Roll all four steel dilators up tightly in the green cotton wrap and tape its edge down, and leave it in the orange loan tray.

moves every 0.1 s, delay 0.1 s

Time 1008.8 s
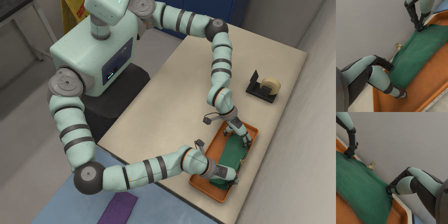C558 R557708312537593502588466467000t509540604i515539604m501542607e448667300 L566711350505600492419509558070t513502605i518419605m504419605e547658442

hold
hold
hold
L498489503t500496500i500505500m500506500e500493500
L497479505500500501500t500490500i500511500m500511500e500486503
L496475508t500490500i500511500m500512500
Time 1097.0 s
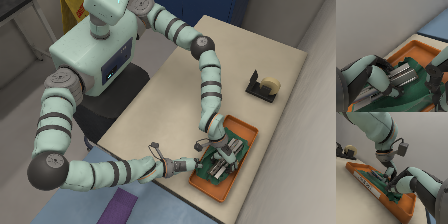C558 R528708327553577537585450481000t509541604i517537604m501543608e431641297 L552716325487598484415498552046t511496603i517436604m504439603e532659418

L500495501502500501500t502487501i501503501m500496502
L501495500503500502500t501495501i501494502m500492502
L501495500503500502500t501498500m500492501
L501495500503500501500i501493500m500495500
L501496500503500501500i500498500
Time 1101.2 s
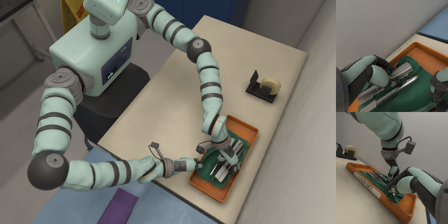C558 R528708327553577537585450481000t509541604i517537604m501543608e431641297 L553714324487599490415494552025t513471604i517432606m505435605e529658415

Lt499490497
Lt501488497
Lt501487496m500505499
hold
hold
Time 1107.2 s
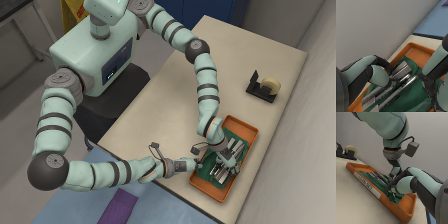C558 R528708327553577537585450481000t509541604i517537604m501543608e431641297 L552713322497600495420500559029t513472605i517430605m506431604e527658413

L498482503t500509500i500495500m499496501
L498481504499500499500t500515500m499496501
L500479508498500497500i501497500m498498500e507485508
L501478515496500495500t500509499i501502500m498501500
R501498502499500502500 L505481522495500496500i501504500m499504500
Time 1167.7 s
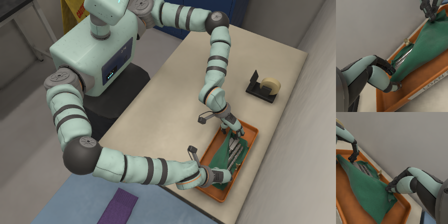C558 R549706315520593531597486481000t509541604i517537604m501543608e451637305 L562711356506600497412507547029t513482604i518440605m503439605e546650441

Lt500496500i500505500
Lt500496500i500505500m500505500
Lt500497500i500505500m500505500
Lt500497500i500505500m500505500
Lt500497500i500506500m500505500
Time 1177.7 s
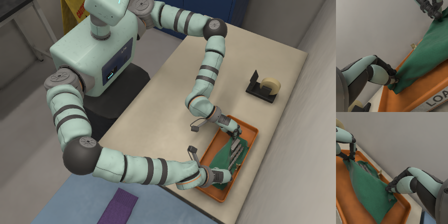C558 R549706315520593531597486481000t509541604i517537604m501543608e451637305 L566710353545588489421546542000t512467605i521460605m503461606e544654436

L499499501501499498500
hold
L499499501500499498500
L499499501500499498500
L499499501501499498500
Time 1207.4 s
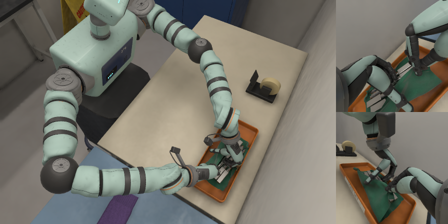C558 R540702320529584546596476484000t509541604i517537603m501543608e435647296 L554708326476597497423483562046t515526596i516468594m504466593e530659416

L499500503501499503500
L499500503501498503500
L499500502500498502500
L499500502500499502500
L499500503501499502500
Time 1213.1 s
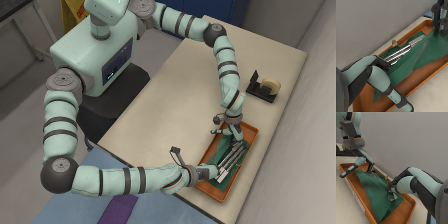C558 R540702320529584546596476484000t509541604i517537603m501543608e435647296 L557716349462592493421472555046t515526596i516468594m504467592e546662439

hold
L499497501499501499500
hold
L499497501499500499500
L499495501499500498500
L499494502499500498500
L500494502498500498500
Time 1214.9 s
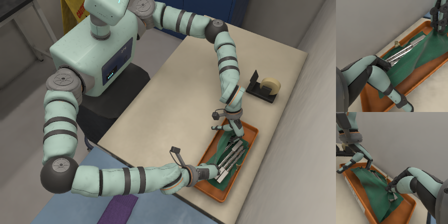C558 R540702320529584546596476484000t509541604i517537603m501543608e435647296 L558712351466594494421475556046t515526596i516468594m504467592e547660442

L501495507501500499500
L502495506502501499500
L501495506
L501495506501500499500
L501495505501500499500
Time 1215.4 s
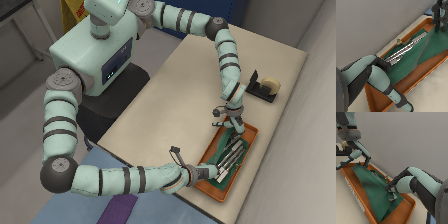C558 R540702320529584546596476484000t509541604i517537603m501543608e435647296 L559711354466594497421474556046t515526596i516468594m504467592e548658444

L500496504
hold
hold
L500498501
Lt499499501
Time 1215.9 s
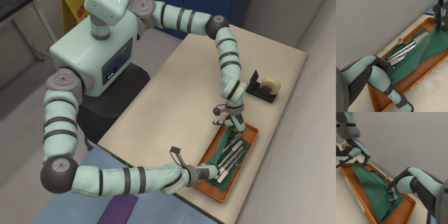C558 R540702320529584546596476484000t509541604i517537603m501543608e435647296 L560710356467594498421474556046t515526596i516468594m504467592e548657445

Lt498493504
Lt498488506
Lt497490504
Lt497483505
Lt496482505
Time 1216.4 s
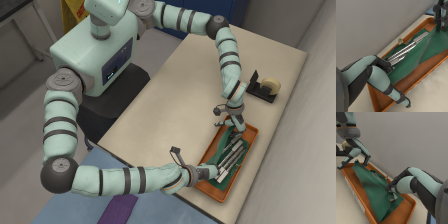C558 R540702320529584546596476484000t509541604i517537603m501543608e435647296 L560710356467594498421474556035t512515602i516468594m504467592e548657445

Lt496484504
Lt498485502
Lt501484502
Lt502484501
Lt502485500
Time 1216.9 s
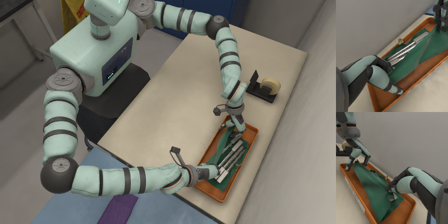C558 R540702320529584546596476484000t509541604i517537603m501543608e435647296 L560710356467594498421474556011t509491607i516468594m504467592e548657445

Lt502484499
Lt503484498
Lt503485497
Lt502488497
hold
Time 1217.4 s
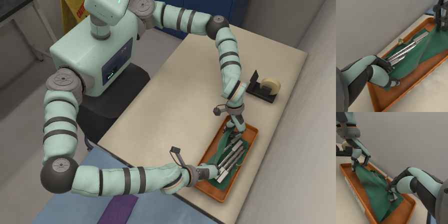C558 R540702320529584546596476484000t509541604i517537603m501543608e435647296 L560710356467594498421474556000t511473606i517466595m504467592e548657445

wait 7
R500498501499501500500 L502497499499501500500
R502499500498501501500 L504495497499502499500
R502500500 L505495496
R502499499499501501500 L505496495499501499500
R501499499498502501500 L505497495499502499500
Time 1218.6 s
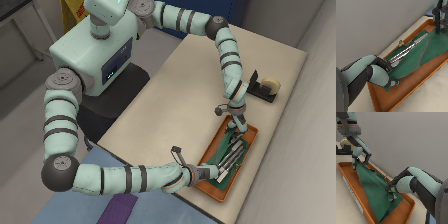C558 R540702320528585545596477484000t509541604i517537603m501543608e437646297 L562709354468595498422475557000t511473606i517466595m504467592e547657443

R501499500498502501500 L505497496499502499500
R502499500498501501500 L505498496499501498500
R502500499498501502500 L505499496499501498500
R502500499 L505500495499502499500
R502500499499501501500 L505501496499502499500
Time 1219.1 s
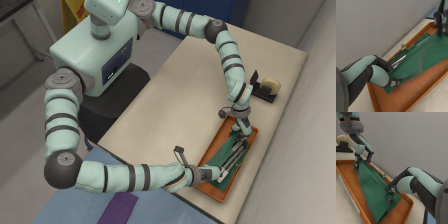C558 R542703318527587541596479482000t509541604i517537603m501543608e439643298 L565708351470595497423478560000t511473606i517466595m504467592e546659440

R502500500499502501500 L505502496499501499500
R502500500498502501500 L505502496499501499500
R501501500498501502500 L504502497499501499500
R501501500499501502500 L503502497499501499500
R502501499499501502500 L504503497499501499500
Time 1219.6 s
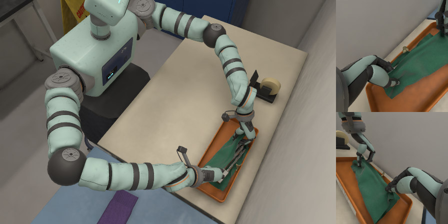C558 R543704317526589538596481480000t509541604i517537603m501543608e442641300 L568710348471596497425479563000t511473606i517466595m504467592e544661436

R502502499499501502500 L504503498499501499500
R502502499499502502500 L503503498499502499500
R502502500 L503503498
R502502500499501501500
R501503499499501502500 L499499501
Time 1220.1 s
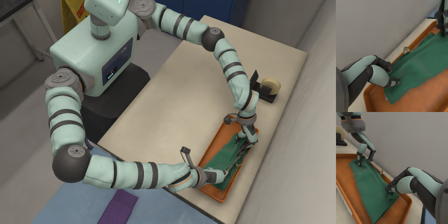C558 R545706316524590537596483478000t509541604i517537603m501543608e445640301 L571713346472596497426481565000t511473606i517466595m504467592e543663434

R501503500499501502500
R502504500499500502500
R502504499499500502500
R501504500500501502500
L499498501
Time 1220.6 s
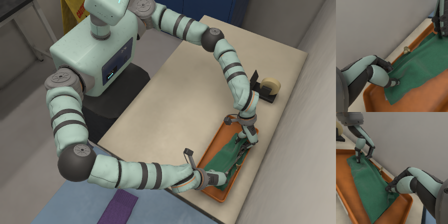C558 R546709315521591535597487477000t509542604i517537603m501543608e447641302 L571713346472596496426481565000t511473606i517466595m504467592e543663434

hold
R499498501
hold
Ri499492496
R500499501499499500500t504506497i500498499m503495496 L499497501
R500499501499499501500t504491501i501512503m502506498 L499496501
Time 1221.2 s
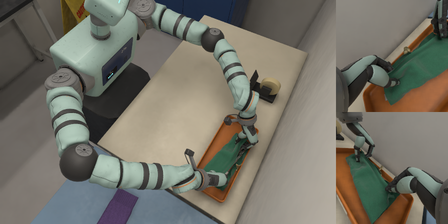C558 R546710314520591535597487477000t510542604i518537604m501543608e448642302 L571713345472596496426481565000t511473606i517466595m504467592e543663434

R500498501t503481501i500520502m501514499
R501498501t503477501i500519501m501515499
R501498500t504474501i500517501m502513498
R501498500t501488500m501505499
R501498500t500497500
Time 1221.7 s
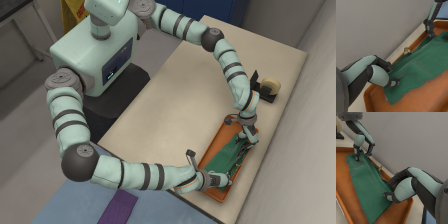C558 R547710314519592535597488478025t513520604i518557605m503559605e448642302 L571712345472596496426481565000t511473606i517466595m504467592e543663434

R501498500m500499500
Rm500499500
R500498502
R500498502 L499498502
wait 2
Lt501502499
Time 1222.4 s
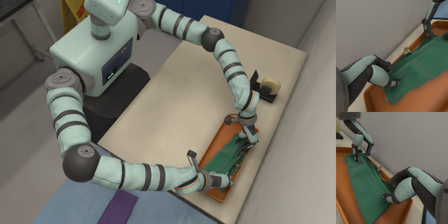C558 R548710313519592535597488478026t513520604i518558605m503559605e449643302 L571712345472596496426481565000t511473606i517466595m504467592e543663434

Lt503507500
Lt503514501
Lt502514501
Lt500514500
Lt499514499
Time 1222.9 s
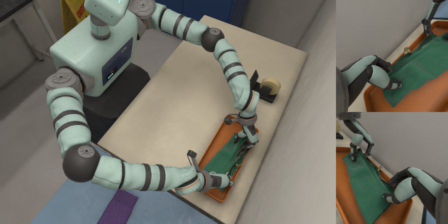C558 R548710313519592535597488478026t513520604i518558605m503559605e449643302 L571712345472596496426481565006t514486606i516468594m504467592e543663434

Lt499513499
Lt499511499
hold
hold
R500494501 L501498499
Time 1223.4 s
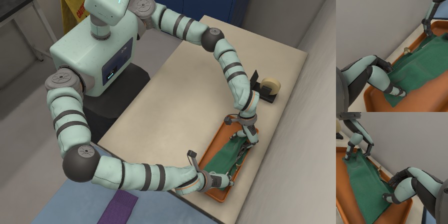C558 R548710313519592535597488478026t513520604i518558605m503559605e449643302 L571712345472596496426481565021t512501605i516468594m504467592e543663434

R500490500 L503497497499501499500
R500489500 L504497497
R499488500501500499500 L505497497499500499500
R498488499 L504495497498500498500
R495487497500500499500 L503493498498500496500
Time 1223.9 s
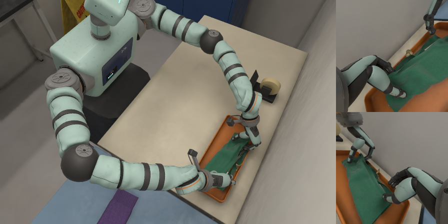C558 R548706313520591536597488478026t513520604i518558605m503559605e448642302 L573712343473596496426482565022t512502605i516468594m504467592e542663431

R491488495499499498500 L502491500498501495500
R487489492499498498500 L501489502498501495500
R485490491500498498500 L500487502498501495500e502492503
R485490491500498497500 L500487503498501494500
R484491491499497497500e485503495 L500487504498502494500
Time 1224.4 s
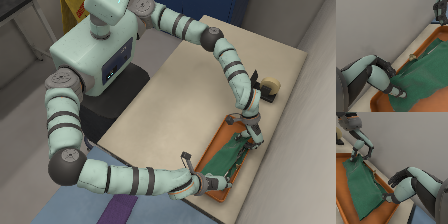C558 R543701308522591536597485480026t513520604i518558605m503559605e441642299 L575708342482598493426491567022t512502605i516468594m504467592e543660433

R485490491499497498500e486503496 L501487506498503494500
R486490492499498498500 L501487511497504494500
R487492493500498498500 L501488516496505494500
R492495496500499498500 L502489521497507494500
L503490524497508495500
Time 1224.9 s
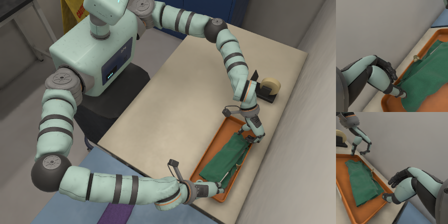C558 R536697303525590536597480484026t513520604i518558605m503559605e431643296 L576701346493599489430503572022t512502605i516468594m504467592e547656442

L503491525497508495500
L503491524497508495500
R499497502 L503491522497507495500
L502492520497506495500
R499498501 L501495513
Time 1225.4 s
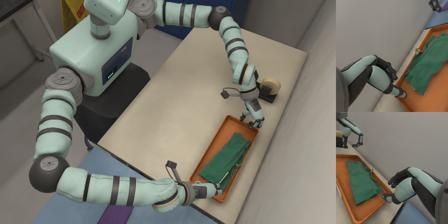C558 R535696302526590536596479484026t513520604i518558605m503559605e430644296 L578697358502599483442515580022t512502605i516468594m504467592e551656458

hold
L499498501500501500500
hold
hold
L499499501
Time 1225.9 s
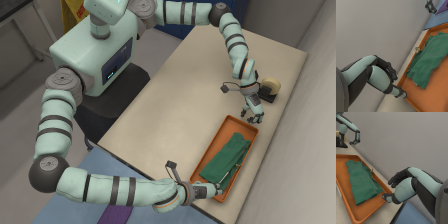C558 R535696302526590536596479484026t513520604i518558605m503559605e430644296 L578696361504598482446517582022t512502605i516468594m504467592e551656462

Li502493505m500497502
Lt500504499i504476512m499484509
Lt500507499i504458513m499468514
Lt501508499i500453506m499455512
Li498464499m499463506
Li497481496m500475500
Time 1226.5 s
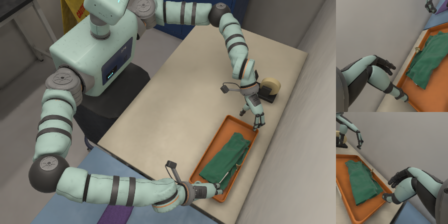C558 R535696302526590536596479484026t513520604i518558605m503559605e430644296 L578696361504598482446517582069t513509604i520423608m503431607e551656462

Lm500485498
hold
hold
hold
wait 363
L499498500498503499500
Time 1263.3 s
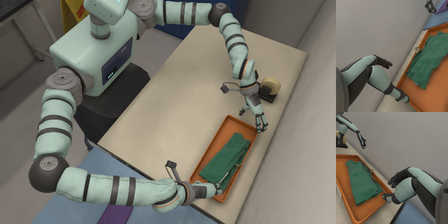C558 R535696302526590536596479484026t513520604i518558605m503559605e430644296 L578696361504598482446517582081t513510603i518413605m503410605e551656462

L498499499496506498500
L497500499494508497500
L497499499494509496500
L497499499494509496500
L497499498494509497500
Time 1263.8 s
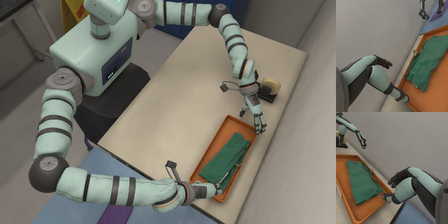C558 R535696302526590536596479484026t513520604i518558605m503559605e430644296 L578696360506596473458527587081t513510603i518413605m503410605e552660465

L497500498494509497500
L497500499494508496500
L497500499495508496500
L497499499495509497500
L497499499494509497500
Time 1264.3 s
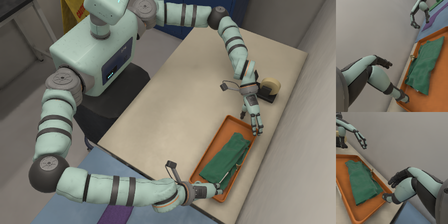C558 R535696302526590536596479484026t513520604i518558605m503559605e430644296 L577697358507592463475538589081t513510603i518413605m503410605e552665467

L497499498494509497500
L497500498494509497500
L497500498494508496500
L497500499495508496500
L497500499495508497500
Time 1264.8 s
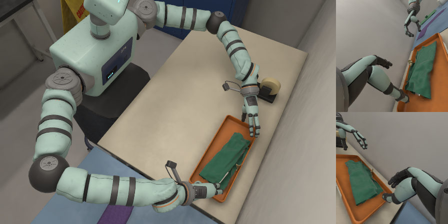C558 R535696302526590536596479484026t513520604i518558605m503559605e430644296 L576697356506588453491548587081t513510603i518413605m503410605e551670468

L497501499495508497500
L497501499495508497500
L497501498495507497500
L498502498496507497500
L497502498496507497500
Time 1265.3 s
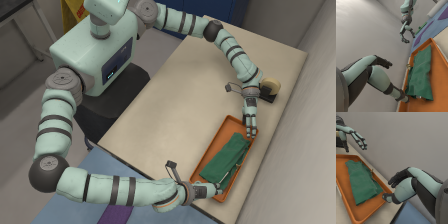C558 R535696302526590536596479484026t513520604i518558605m503559605e430644296 L575698355503583444507555583081t513510603i518413605m503410605e549680466

L497503499495506497500
L498504499496506497500
L498506499496506498500
L497510499497504499500
L498514499499502499500
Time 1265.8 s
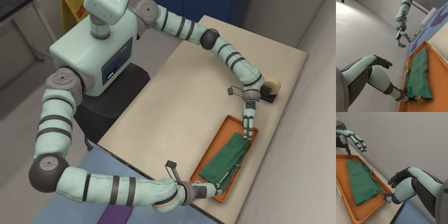C558 R535696302526590536596479484026t513520604i518558605m503559605e430644296 L574701353500578438520561577081t513510603i518413605m503410605e546688462

L498515499
L497514499
L496509498
L495503496e500501495
L493499495e500499494
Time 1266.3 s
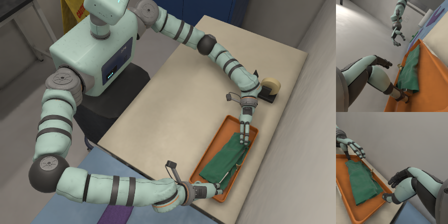C558 R535696302526590536596479484026t513520604i518558605m503559605e430644296 L572709352500578437522561576081t513510603i518413605m503410605e544693459

L493498494e499500494
L493498494e499500493
L493499495e499501494
Le498500495
L498498500
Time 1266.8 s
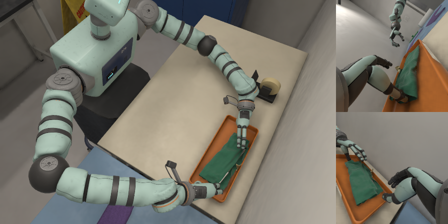C558 R535696302526590536596479484026t513520604i518558605m503559605e430644296 L570709348500578437522561576081t513510603i518413605m503410605e544693458

hold
hold
hold
hold
hold
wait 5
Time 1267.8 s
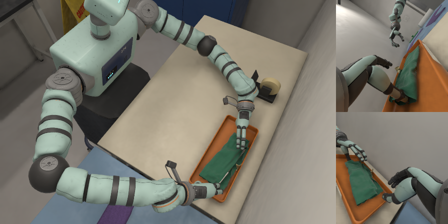C558 R535696302526590536596479484026t513520604i518558605m503559605e430644296 L569709348500578437522561576081t513510603i518413605m503410605e544693458

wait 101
R501499503499501503500t500494500i500507500m500506500 L499498501499500500500
R503499505498502505500t500488500i500512500m500512500 L499498502
R504498506497502505500t500484500i500516500m500516500 L503498507
R503498506497502505500 L508496511
R503498506497502505500 L509488510501499500500
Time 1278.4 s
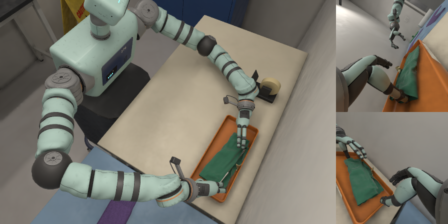C558 R536697304520592533597485482051t513508604i518571605m503571605e433640297 L570709350500577437522562576081t513510603i518413605m503410605e543693458

R503499506497502505500 L508481505502497499500
R503499506497503505500 L505478496503494499500
R503499506497503505500 L502479488504492499500
R503498505498502505500 L500486481504491498500
R503499505498502505500 L499494477504490498500e503477480
